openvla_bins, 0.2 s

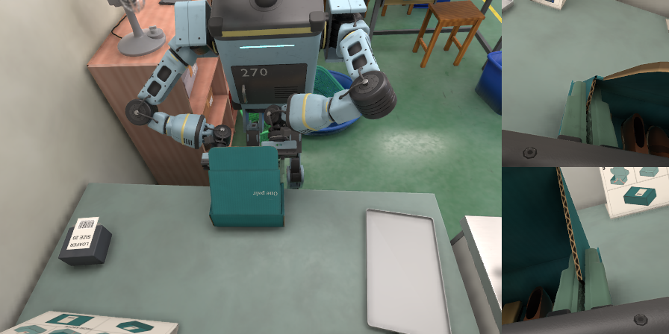R -124 62 997, -7 84 -53, -99 1 14, 3. L 92 39 931, 1 98 -18, -100 2 7, 2. Base. Camera 1280, -9 -61 -79

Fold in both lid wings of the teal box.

128 128 133 115 126 128 11 129 126 134 115 130 131 0 128 128 128
